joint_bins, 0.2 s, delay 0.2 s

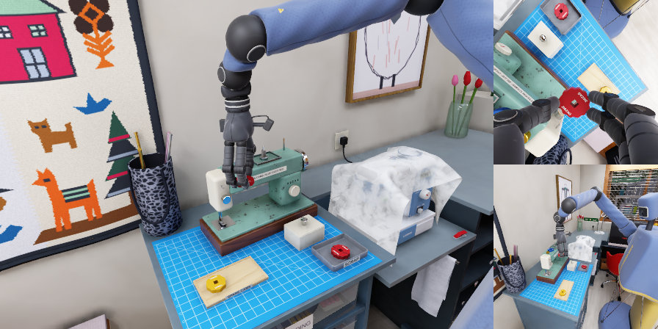R joints 133 -3 -105 91 -70 42 50, 635 253 1100, 0 0 -100, -72 70 0, 45, tips 0 -38 176, 15 29 178, -15 29 178. Torso joints 538. Camera -26 539 1447, 84 -38 -40, -44 -90 -7

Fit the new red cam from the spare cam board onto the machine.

133 133 113 122 133 136 111 50 128 128 128 128 128 128 128 128 128 128
